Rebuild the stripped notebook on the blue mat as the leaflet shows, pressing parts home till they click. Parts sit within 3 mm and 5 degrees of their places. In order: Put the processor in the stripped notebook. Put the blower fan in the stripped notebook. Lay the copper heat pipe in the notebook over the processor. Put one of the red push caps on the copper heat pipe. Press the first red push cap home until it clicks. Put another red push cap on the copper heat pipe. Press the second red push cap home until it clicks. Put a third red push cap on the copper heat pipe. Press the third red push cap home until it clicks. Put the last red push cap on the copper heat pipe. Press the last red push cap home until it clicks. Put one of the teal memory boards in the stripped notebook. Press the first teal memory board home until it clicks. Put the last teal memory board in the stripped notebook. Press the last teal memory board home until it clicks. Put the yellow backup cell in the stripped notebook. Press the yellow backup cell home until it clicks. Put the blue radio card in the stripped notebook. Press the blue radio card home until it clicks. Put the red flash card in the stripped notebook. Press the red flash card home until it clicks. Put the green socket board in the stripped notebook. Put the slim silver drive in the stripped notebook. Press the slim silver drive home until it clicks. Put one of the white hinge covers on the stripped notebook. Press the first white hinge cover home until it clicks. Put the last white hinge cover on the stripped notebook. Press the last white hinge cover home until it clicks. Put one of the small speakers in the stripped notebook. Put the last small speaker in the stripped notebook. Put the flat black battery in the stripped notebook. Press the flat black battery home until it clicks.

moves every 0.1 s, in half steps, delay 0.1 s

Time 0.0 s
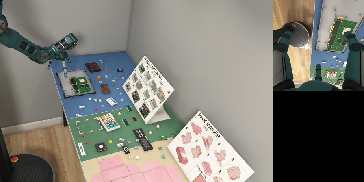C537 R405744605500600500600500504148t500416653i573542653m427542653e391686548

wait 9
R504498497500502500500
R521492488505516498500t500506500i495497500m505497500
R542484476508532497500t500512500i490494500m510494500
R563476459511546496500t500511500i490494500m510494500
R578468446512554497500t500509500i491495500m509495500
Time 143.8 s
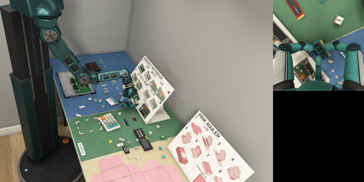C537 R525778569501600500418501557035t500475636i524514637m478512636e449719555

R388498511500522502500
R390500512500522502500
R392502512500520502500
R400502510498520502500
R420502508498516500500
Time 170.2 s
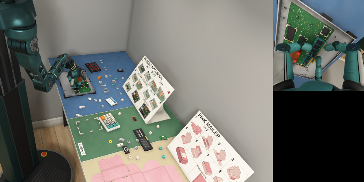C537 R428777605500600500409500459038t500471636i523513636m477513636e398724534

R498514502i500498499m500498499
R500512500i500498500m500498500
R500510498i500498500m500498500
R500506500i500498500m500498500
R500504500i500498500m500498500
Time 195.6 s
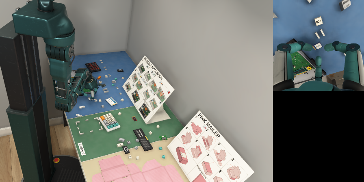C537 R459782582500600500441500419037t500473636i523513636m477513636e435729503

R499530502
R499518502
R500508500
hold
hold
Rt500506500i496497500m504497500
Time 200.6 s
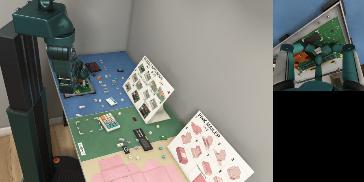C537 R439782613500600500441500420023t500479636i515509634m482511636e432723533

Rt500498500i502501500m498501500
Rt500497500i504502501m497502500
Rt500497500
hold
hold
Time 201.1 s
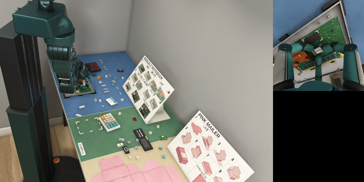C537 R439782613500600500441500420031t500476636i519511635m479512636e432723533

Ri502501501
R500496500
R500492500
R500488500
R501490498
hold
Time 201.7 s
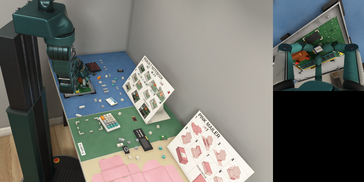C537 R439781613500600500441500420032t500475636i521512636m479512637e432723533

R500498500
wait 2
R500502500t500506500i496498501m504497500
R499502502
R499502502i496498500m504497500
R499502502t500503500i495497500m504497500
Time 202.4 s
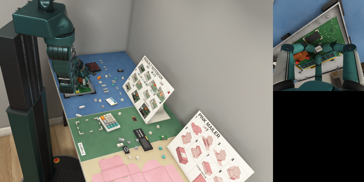C537 R439781613500600500441500420024t500480636i518510637m482510637e432722533

Rt500503500m504497500
R500502500t500503500i496497500m504497500
R500504500t500504500i495497500m505497500
R500504500t500504500i495497500m505497500
R500504500t500504500i495497500m505497500
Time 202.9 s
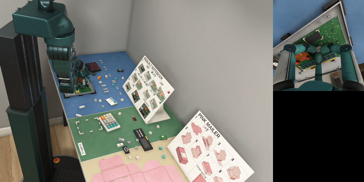C537 R439781613500600500441500420011t500485636i511507637m488507637e432722533

Rt500504500i495497500m505497500
R500502500t500504500i495497500m505497500
R500502500t500505500
R501504498t500505500m504498499
R501508498t500503499i498499498m502499498
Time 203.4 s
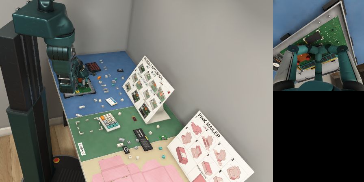C537 R439782613500600500441500420000t500491637i507504638m493504638e432722533

R501516498t500502498i495497496m505497496
R501522498t500502498i494497496m506497496
R501528498
R501534498
R501536498t500509494i484491489m516491489
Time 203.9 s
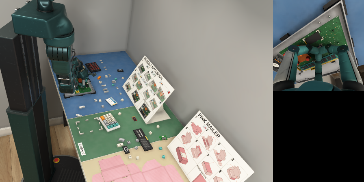C537 R439782613500600501441501419000t500493636i507504636m492504636e432722533

R500538500t500516487i475486477m524486477
R501538498t500520483i472484470m528484470
hold
hold
R502514499t500516486i476486475m524486475
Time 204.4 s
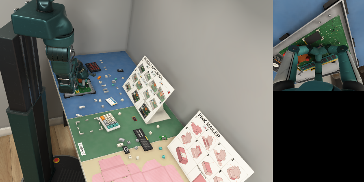C537 R439783613500600502441502419000t500494634i506504635m494504635e432722533

R507490496496504501500t500502496i490494490m510494490
R524468484496516499500t500486501i510506499m490506499
R543450469500528500500t500479503i517510501m483510501
R564462449500540500500
R580482439500548500500t500491502
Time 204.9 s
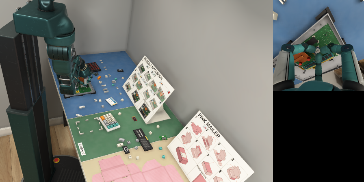C537 R445776609500600500430500429023t500478636i516509635m484509635e433723531

R586498439500550500500t500498500
R587502441498550499500t500500499
R587502441498552499500
R586500439499552498500
R586500437499550498500
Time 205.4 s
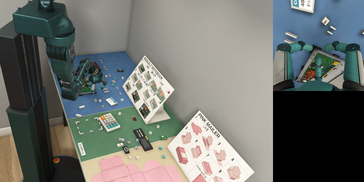C537 R468775593499600500405500468037t500473636i523513636m477513636e438726523

R586500437498550499500
R586500439500550500500
R585500440500550500500
R588500439498550499500
R588500439498552499500
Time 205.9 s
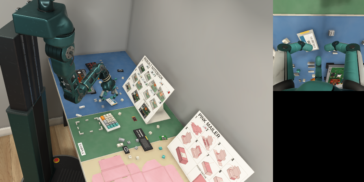C537 R491775576499600501401499514037t500473636i523513636m477513636e444726520

R586500439499552498500
R586500439499550498500
R586500439498550499500
R586500439498550499500
R586500439498550499500
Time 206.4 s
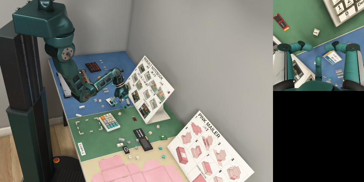C537 R514775560499600500418499558037t500473636i523513636m477513636e454724521

R588500439500550500500
R583500440500548500500
R575500446499544498500
R559502458499536498500
R540506471498526499500
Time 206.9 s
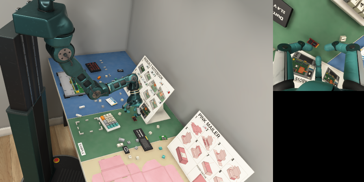C537 R535775544500600500450500587037t500473636i523513636m477513636e470718523

R521510486500514500500
R507514496
R500512500
R498510501
hold
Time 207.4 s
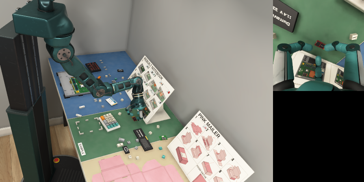C537 R539778542500600500458500591037t500473636i523513636m477513636e476714524

R500504500
R500502500
hold
hold
R501518498
R501536498
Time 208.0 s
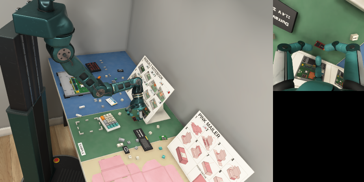C537 R539779542500600500458500591037t500473636i523513636m477513636e476715524

R501538498
R500530500
R500518500
R500508500
R500504500
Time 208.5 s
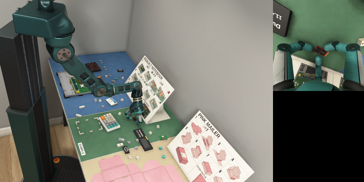C537 R539787541500600500458500591036t500474636i523513636m477513636e477713524

hold
Ri501500501
Rt500499501
Rt500503501i498499501m502499501
Rt500505501i493496501m504498501
Ri496498500
Rt500504500i496498500m504497500
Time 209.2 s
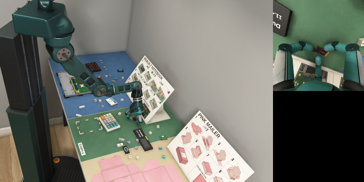C537 R540787542500600500458500591032t500476636i521512636m479512636e477713524

Rt500503500i496498500m504497500
Rt500503500m504498500
Rt500503500i501500500m500500499
Rt500499499i497499498m503498498
Rt500500498i496498497m504498497
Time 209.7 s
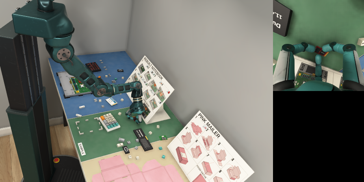C537 R540787542500600501458500591024t500482636i518510637m482511637e477713524

Rt500499499
R498504499498502499500i496498498
hold
hold
hold
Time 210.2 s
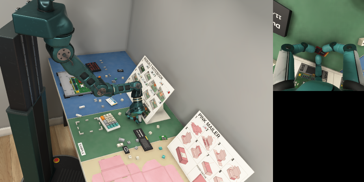C537 R540787542501600500459500591024t500481635i518510636m482511636e477713525

R498494499
R498486499
R500476500
R495470503500498500500
R476464516500492500500
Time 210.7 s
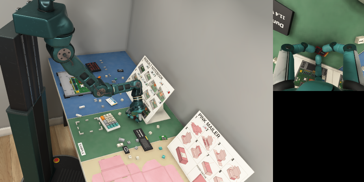C537 R539783542500600500459500591024t500481635i518510636m482511636e476714524

R457464531500486500500
R435474549500482500500
R417488560499478502500
R410498567499476502500
R410500567500476500500
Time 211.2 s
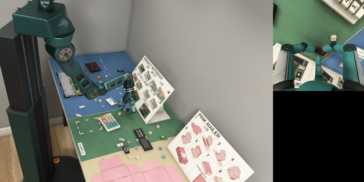C537 R524777553500600500445500584024t500481635i518510636m482511636e466719524

R410500567502478501500
R410500567501478502500
R410500567499476502500
R410502567500476500500
R411502565502476501500
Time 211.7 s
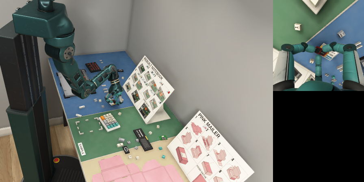C537 R500777571501600499428501570024t500481635i518510636m482511636e453722527

R410500567501476502500
R410500567501476502500
R412500567501476502500
R411500565499476502500
R412498567500476500500
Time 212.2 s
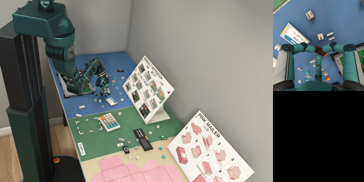C537 R476777588500600500415500552024t500481635i518510636m482511636e445722533

R413500565502478501500
R419500561502480501500
R435500547499482502500
R456498535499488502500
R478500516502494501500
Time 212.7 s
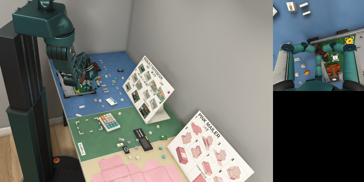C537 R456777603500600499407501536024t500481635i518510636m482511636e437717543

R492500506502498501500
R501500498
hold
hold
B500500495
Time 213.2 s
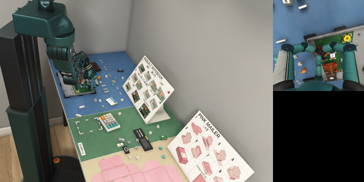C537 R454777605500600500406500534024t500481635i518510636m482511636e436716545

B500500483
B500500468
R502500499 B500500455
B500500444
B500500435
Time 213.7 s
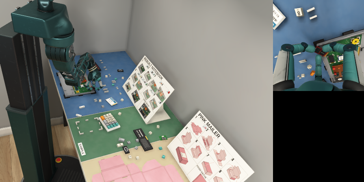C537 R465777600500600500410500544024t500481635i518510636m482511636e439716543

R500500498 B500500429
B500500424
B500500424
B500500425
B499500430
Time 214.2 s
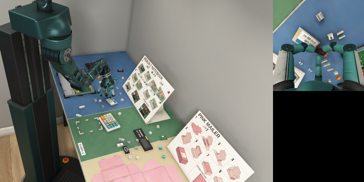C537 R490777583500600500425500566024t500481635i518510636m482511636e449716535

B499500438
B500500447
B500500459
B500500472
R501500502 B500500487
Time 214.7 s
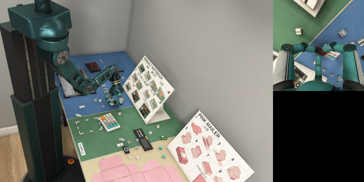C537 R504777566500600500439500580024t500481635i518510636m482511636e456716526

R499500502 B496500495
B488500498
B478500494
B468500489
R495498504 B459501485
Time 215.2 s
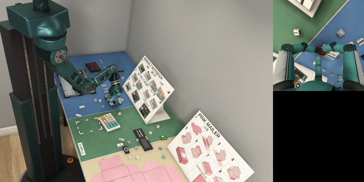C537 R501777568500600500441500581024t500481635i518510636m482511636e453716528

B451501483
B443501482
B437501481
B434501480
B431501479
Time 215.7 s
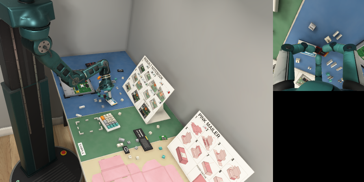C537 R483777582500600500446500584024t500481635i518510636m482511636e434716544

R500500500 B430502479
B430502478
B433501481
R500500500 B437501483
B443501483
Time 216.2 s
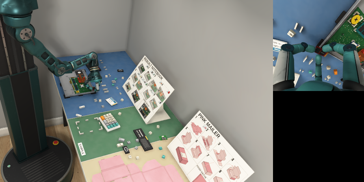C537 R462777601500600500453500588024t500481635i518510636m482511636e410716566

B449501484
B457501487
B465501490
B475501494
B486500498
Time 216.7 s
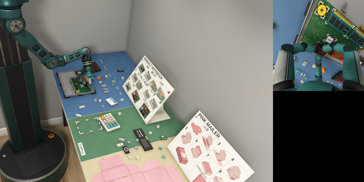C537 R449777613500600500458500591024t500481635i518510636m482511636e394716583

hold
hold
B500500500
R505506493
R505512493
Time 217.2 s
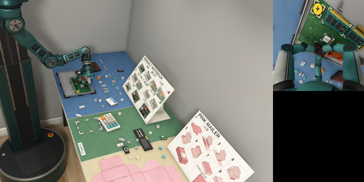C537 R448777614500600500458500591024t500481635i518510636m482511636e392716585

R504514495
R504514498
R504512498
R502510499
R500506500
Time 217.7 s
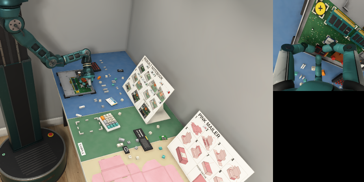C537 R449781613500600500458500591024t500481635i518510636m482511636e393716585

R498504501
hold
hold
hold
hold
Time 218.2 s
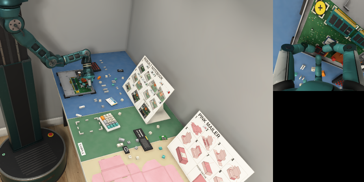C537 R449781613500600500458500591024t500481635i518510636m482511636e393716585

hold
hold
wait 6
R498502501500498500500
R496502502
R498504501
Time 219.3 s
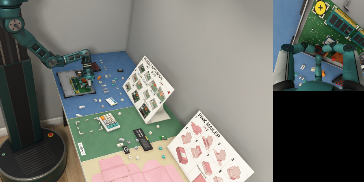C537 R449782613500600500457500590024t500481635i518510636m482511636e393716585

R500504500
R500504500
hold
hold
hold
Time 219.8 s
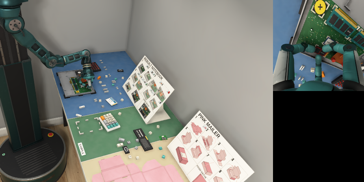C537 R449782614500600500457500590024t500481635i518510636m481511636e393716585

hold
R500498500
R500498500500502500500
R501500502500504500500
hold
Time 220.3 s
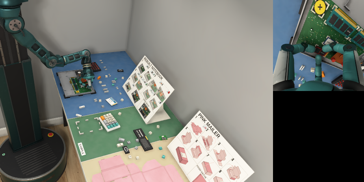C537 R449782614500600500457500590024t500481635i518510636m481511636e393716585

hold
hold
R500500500
hold
hold
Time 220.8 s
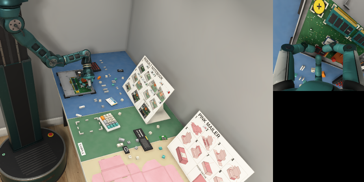C537 R449782614500600500459500591024t500481635i518510636m482511636e393715586

hold
Rt500498501i498499499m502499499
Rt500496501i502501500m499501500
Rt500495501i504502500m497502500
Rt500496501
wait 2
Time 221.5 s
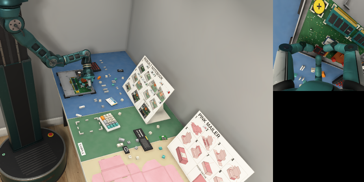C537 R449783614500600500459500591031t500476636i521512636m479512636e393715586

R500496500
R500494500
R500490500
R499490498
R499492498
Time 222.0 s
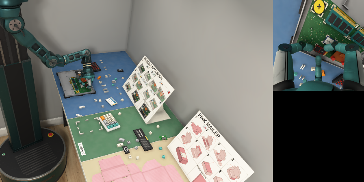C537 R449781614500600500459500591033t500475637i522512636m479512636e393715586

hold
R500500500
hold
Rt500504500i497498500m503498500
R499500503t500506500i496498500m504498500
Ri496498500m504498500
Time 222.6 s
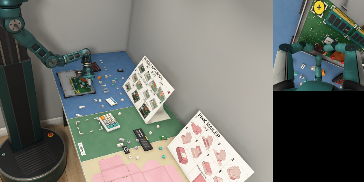C537 R449780614500600500459500591030t500477637i520512636m480512636e393716585

R497500504t500504500i496498500m504498500
R497502504t500503500i496498500m504498500
R498502505t500503500i496498500m504498500
R500502504t500504500i496498500m504498500
Rt500504500i496498500m504498500
